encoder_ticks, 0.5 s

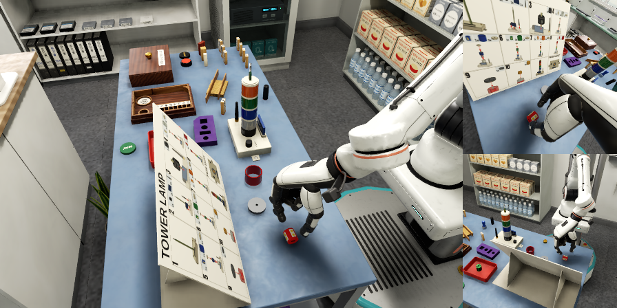R joints -20 6 117 -49 57 89, 578 108 75, 6 23 -97, 51 -84 -17, 24, tips 22 35 177, 21 99 178, 9 62 105, -14 57 93, -31 55 85. Torso joints 355. Base. Camera 806 457 710, -16 -68 -71, -97 25 -2
1822,2112,3375,1485,2696,3055,24,22,35,177,21,99,178,9,62,105,-14,57,93,-31,55,85,355,0,0,2048

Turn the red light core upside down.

1914,2056,3432,1718,2487,2719,24,22,35,177,21,98,178,9,62,106,-14,57,94,-30,55,85,355,0,0,2048
